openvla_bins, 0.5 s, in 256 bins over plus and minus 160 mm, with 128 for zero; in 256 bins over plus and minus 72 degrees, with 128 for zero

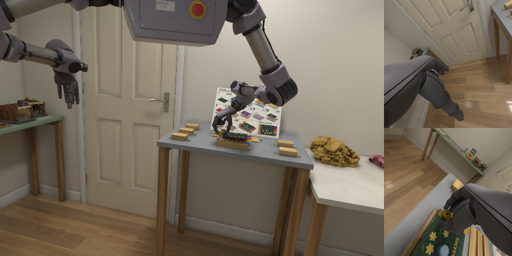R 156 18 1308, -5 97 24, -98 -10 16, 28, tips 15 25 124, 22 68 125, 5 68 125, -11 40 66, -27 37 59. L -485 -99 1025, -7 97 24, 26 25 -93, 96, tips 15 12 123, 26 -105 124, 5 -106 125, -16 -106 122, -40 -102 103. Base. Camera 400, 7 -97 -24

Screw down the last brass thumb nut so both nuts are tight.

128 127 128 132 72 114 48 128 132 128 128 125 128 128 124 128 128 128 128 128 128 128 128 128 128 128 128 128 255 128 128 128 128 128 128 128 128 128 128 128 128 128 128 128 128 128 128
